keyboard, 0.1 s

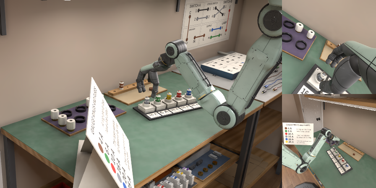R 80 619 1532, 0 100 0, -66 0 75, 55, tips 19 19 149, 31 94 150, 8 93 150, -13 48 79. Base. Camera 723, 3 38 92, 100 -8 0

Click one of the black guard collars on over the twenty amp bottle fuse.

-
